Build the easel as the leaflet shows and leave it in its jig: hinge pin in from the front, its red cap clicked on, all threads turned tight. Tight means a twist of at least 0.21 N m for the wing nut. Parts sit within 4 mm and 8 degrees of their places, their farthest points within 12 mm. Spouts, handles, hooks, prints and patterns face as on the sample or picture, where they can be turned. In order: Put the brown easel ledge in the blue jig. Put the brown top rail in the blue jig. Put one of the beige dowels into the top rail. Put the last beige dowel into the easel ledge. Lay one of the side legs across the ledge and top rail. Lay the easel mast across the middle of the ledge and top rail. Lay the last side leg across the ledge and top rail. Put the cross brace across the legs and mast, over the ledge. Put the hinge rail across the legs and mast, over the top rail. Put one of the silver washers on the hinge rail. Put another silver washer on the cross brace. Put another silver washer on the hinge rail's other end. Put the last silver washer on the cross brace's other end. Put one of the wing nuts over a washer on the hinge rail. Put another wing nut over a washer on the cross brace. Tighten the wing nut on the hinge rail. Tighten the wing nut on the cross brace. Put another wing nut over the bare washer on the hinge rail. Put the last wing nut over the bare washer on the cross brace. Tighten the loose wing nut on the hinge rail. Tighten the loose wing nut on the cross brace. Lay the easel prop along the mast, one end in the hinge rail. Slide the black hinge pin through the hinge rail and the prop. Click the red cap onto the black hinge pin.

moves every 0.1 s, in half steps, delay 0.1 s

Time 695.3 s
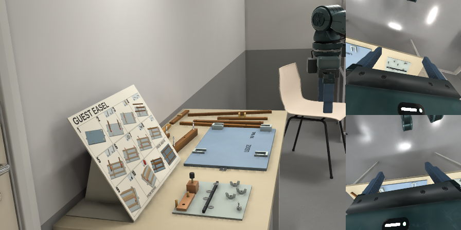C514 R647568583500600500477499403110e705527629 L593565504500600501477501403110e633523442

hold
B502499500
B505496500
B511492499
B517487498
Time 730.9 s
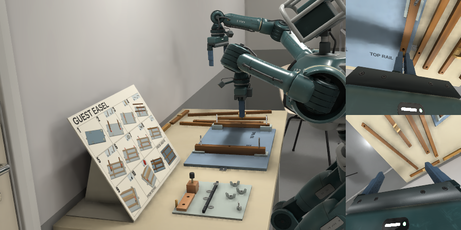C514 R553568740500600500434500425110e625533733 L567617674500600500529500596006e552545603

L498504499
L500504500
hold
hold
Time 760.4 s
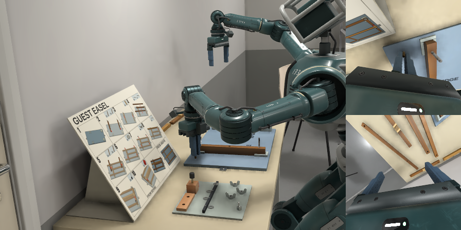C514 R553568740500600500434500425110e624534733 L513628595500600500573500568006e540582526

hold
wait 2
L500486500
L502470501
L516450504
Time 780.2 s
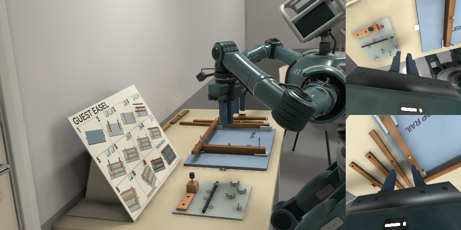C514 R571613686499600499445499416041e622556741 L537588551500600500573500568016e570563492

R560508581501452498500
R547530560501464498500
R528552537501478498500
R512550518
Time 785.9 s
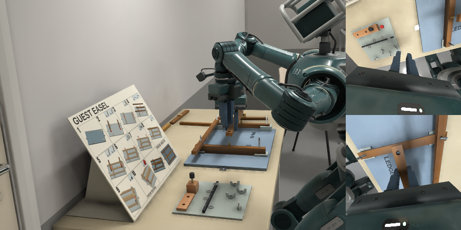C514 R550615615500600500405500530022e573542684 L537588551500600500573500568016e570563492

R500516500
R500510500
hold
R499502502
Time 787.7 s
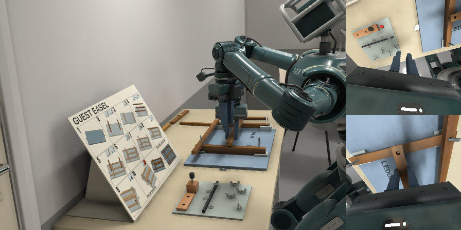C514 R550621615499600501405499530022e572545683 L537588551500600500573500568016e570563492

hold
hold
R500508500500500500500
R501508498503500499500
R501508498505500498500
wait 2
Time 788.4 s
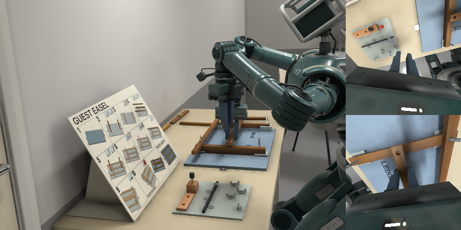C514 R550621615500600503405499530022e571545682 L537588551500600500573500568016e570564492

R501506498500500500500
hold
R500504500497500501500
hold
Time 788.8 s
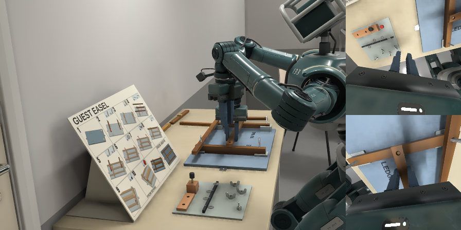C514 R550622614500600503405499530022e571545681 L537588551500600500573500568016e570564492

R500502500495502502500
hold
R500502500495500502500
hold
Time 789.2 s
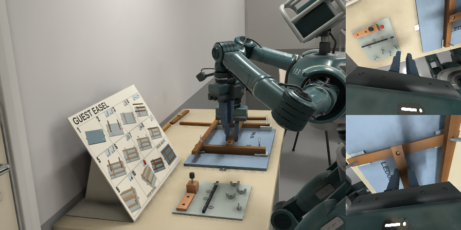C514 R550623615498600500405498530022e571545683 L537588551500600500573500568016e570563492

R500500500498500499500
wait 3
R501502498
R499504497
hold
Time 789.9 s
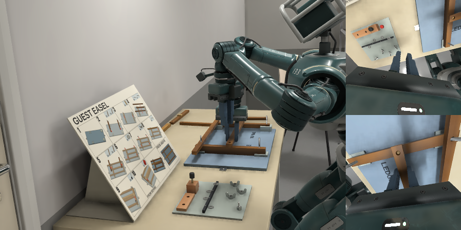C514 R550623614499600500405499531022e571546683 L537588551500600500573500568016e570563492

R501504498501500498500
hold
hold
R501502498500500500510
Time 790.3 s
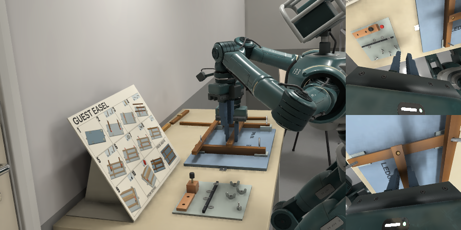C514 R550623614499600500405499530022e571546683 L537588551500600500573500568016e570563492

hold
hold
hold
hold
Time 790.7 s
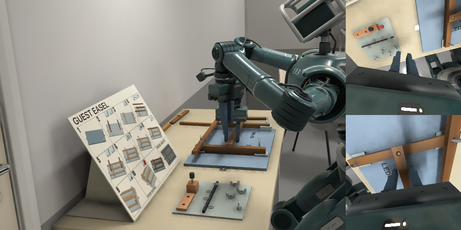C514 R550623614499600500405499531032e571546682 L537588551500600500573500568016e570563492

hold
R500488500e504488500
R501472503500498500500
R502452516500492500500
R505444535500482500505
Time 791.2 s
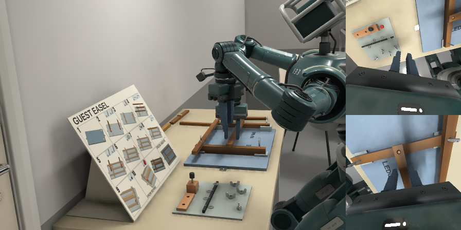C514 R550617615500600500404500528032e573543684 L537588551500600500573500568016e570564492

R510460565500464500500
R517486591501448498500
R521500608501440498500
R521504608501440498500
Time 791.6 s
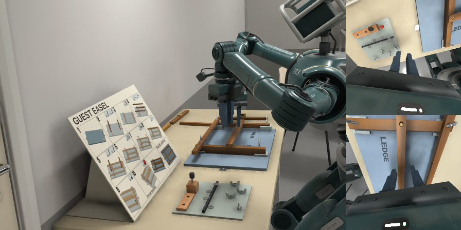C514 R553612633499600500400499494037e580543702 L537588551500600500573500568016e570564492

R521504608501440498500e555516594
R521502608501440498500e562518590
R521502608500440500500e569520584
R521502608501440498500
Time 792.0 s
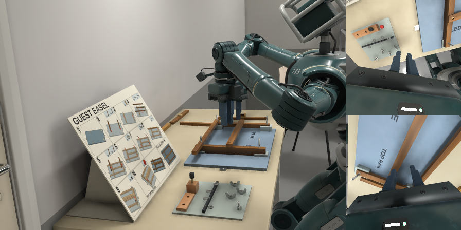C514 R558613656500600499412499452037e593547722 L537588551500600500573500568016e570563492

R519502607503440499500
R519504607503440499500
R521502608501440498500
R520506603501440498500
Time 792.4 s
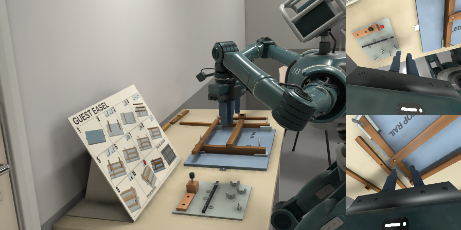C514 R562613682500600499446499416037e611553736 L537588551500600500573500568016e570563492

R517530580500452500500
R510552554502468501500e538526518
R505552526503484499500e514516508
R500536506e497510501
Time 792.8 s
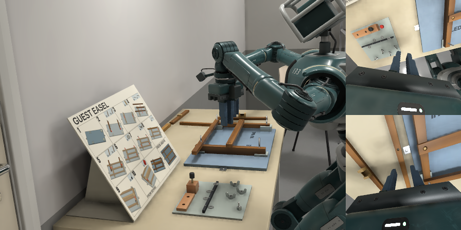C514 R564622692500600500464500407037e620559741 L537588551500600500573500568016e570563492

R500518500e497506501
R500506500
hold
hold
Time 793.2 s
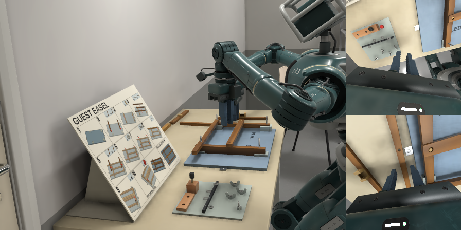C514 R564624692500600500464500407037e620560741 L537588551500600500573500568016e570563492

hold
R500508500
R500516500
R500528500497500501500
R500534500
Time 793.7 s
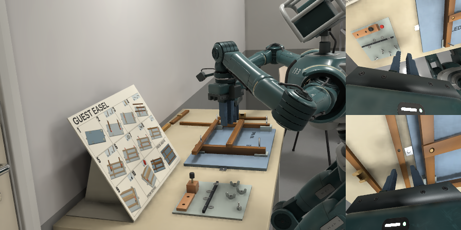C514 R564627692500600499464499407037e620561741 L537588551500600500573500568016e570563492

R502532501
R500522500
R500512500
hold
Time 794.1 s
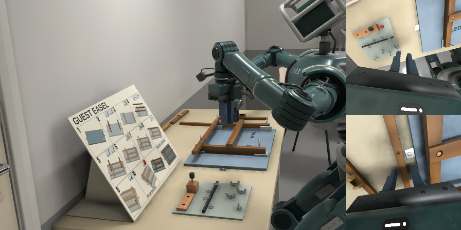C514 R564632692500600499464499407037e619563741 L537588551500600500573500568016e570563492

hold
R500500500500500500464
hold
hold
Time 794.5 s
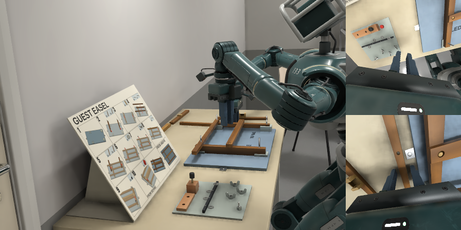C514 R564633692500600499464499407030e619564741 L537588551500600500573500568016e570563492

hold
hold
hold
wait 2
R500486500
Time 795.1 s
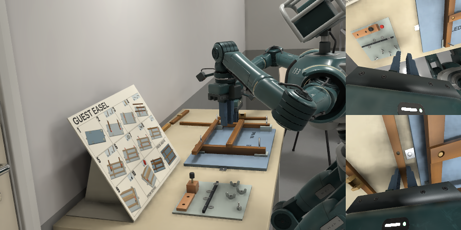C514 R564633692500600499464499407017e619564741 L537588551500600500573500568016e570563492

R500470500
R500446500
R499426497500502500500e506466496
R499414493500504500500
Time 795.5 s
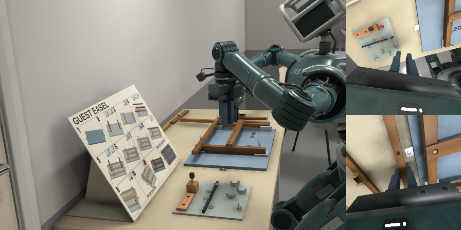C514 R564622692500600499464499407017e621559741 L537588551500600500573500568016e570563492

R500414483500508500500
R506428464500518500500
R508444443502528501500
R509466430502534501500
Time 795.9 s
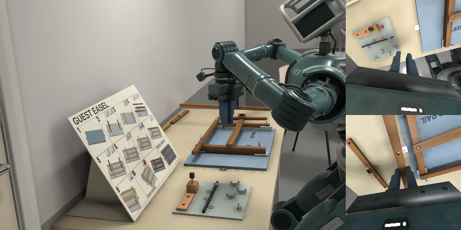C514 R565607684500600500452499412017e618552739 L537588551500600500573500568016e570564492

R511484427500536500500
R511494425498538499500e456468471
R511496425498538499500e455466467
R511496425499538502500
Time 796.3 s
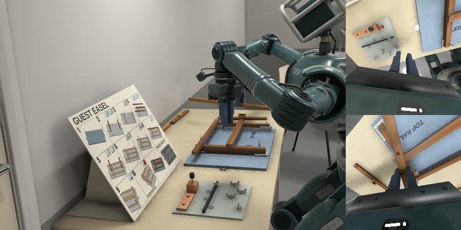C514 R568604669500600500430500429017e608545732 L537588551500600500573500568016e570563492

R509496424499538502500
R509496424500538500500
R511496425500538500500
R511496425500538500500e459464442
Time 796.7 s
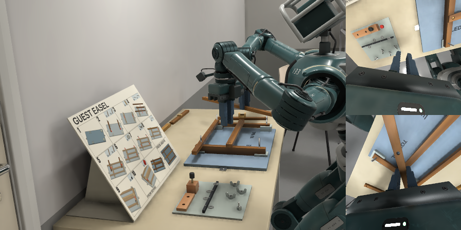C514 R570604654500600500414500449017e597539722 L537588551500600500573500568016e570563492

R511496425497536501500e464464440
R511496425499538502500
R511496425500538500500
R511496425500538500500
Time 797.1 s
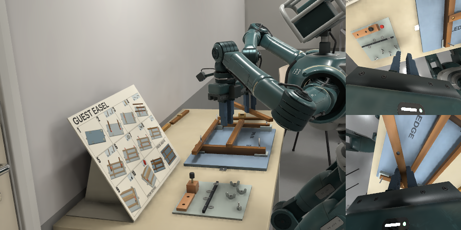C514 R573603636500600501402500478017e589532707 L537588551500600500573500568016e570563492

R512496423498538499500
R511496425498538499500
R511496425499538502500e486470423
R511496425499536502500e491470421
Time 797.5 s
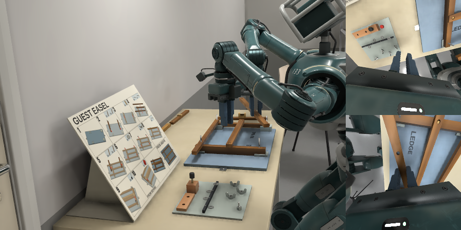C514 R576602620500600500400500506017e584527691 L537588551500600500573500568016e570563492

R512500427500536500500
R510520439498530499500
R507542457500522500500
R503540477
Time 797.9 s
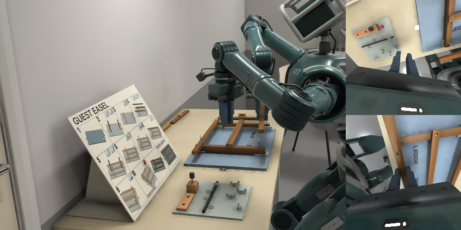C514 R578607607500600500404500528017e582524677 L537588551500600500573500568016e570563492

R500528494
R500516500
R501510503
R501504503500500500500
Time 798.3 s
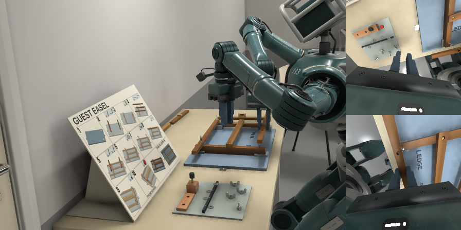C514 R578611606500600500404500529017e580526675 L537588551500600500573500568016e570563492

R500502500
hold
hold
hold
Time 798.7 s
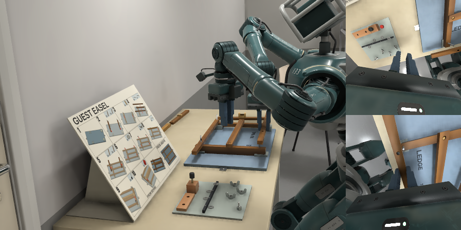C514 R578611606500600500404500530017e580526675 L537588551500600500573500568016e570563492

R492504503
R485508505
R486508503500502500500
R491508501
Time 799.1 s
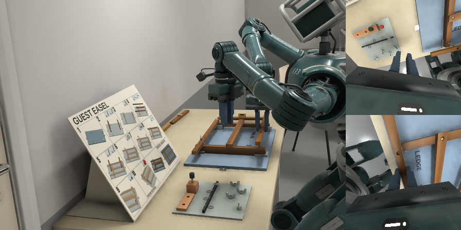C514 R576613607500600500405500530017e580527675 L537588551500600500573500568016e570563492

R496508500
R497508501
R500508500
R500508500
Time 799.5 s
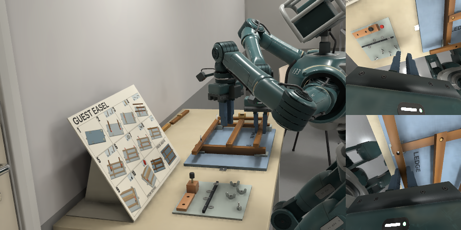C514 R575615607500600500405500530017e579528675 L537588551500600500573500568016e570563492

R500508500
R500508500
hold
hold
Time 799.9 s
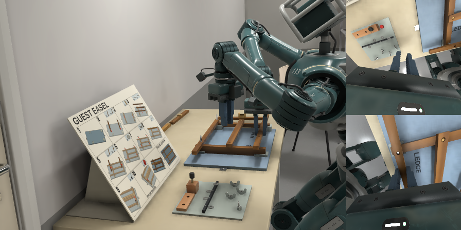C514 R575616607500600500405500530017e578529674 L537588551500600500573500568016e570563492

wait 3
R500510500
R502520501
R502528501
R502528501
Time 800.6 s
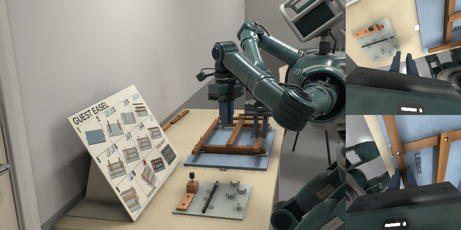C514 R575620607500600500405500530017e577530673 L537588551500600500573500568016e570563492

R500522500
R500516500
R500508500
hold
